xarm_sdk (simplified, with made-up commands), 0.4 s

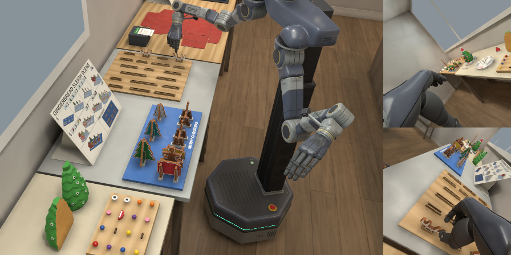R 367 -553 893, 0 1 -100, 39 92 1, 10, tips 15 29 124, 15 65 125, 7 43 74, -10 40 66, -21 39 59. L 234 696 1170, 39 27 -88, -73 -49 -48, 96, tips 15 12 123, 21 -106 124, 4 -106 125, -13 -107 122, -28 -104 102. Base. Camera 818 1495 2128, -20 -72 -66, -97 22 6
right.set_servo_cartesian([367.4, -553.4, 892.6, 179.7, -0.4, 157.3])
right.set_gripper_position(93)
right.move_thumb(14.7, 28.6, 124.3)
right.move_index(15.0, 64.8, 125.2)
right.move_middle(6.7, 43.3, 73.8)
right.move_ring(-9.8, 39.9, 66.0)
right.move_little(-21.1, 39.2, 59.2)
left.set_servo_cartesian([233.8, 696.1, 1169.7, -151.4, 0.4, -55.8])
left.set_gripper_position(850)
left.move_thumb(15.1, 12.1, 123.1)
left.move_index(21.1, -105.7, 124.2)
left.move_middle(4.0, -106.2, 125.3)
left.move_ring(-12.5, -106.9, 121.5)
left.move_little(-28.1, -104.4, 102.2)
base.move(0.0, 0.0, 0.0)

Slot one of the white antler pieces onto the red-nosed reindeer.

right.set_servo_cartesian([366.4, -552.7, 887.8, 180.0, -0.4, 157.7])
right.set_gripper_position(95)
right.move_thumb(14.5, 28.7, 124.1)
right.move_index(14.9, 65.2, 125.5)
right.move_little(-20.8, 39.1, 59.3)
left.set_servo_cartesian([233.2, 696.2, 1169.8, -151.3, 0.3, -55.7])
base.move(0.1, -0.1, 0.0)
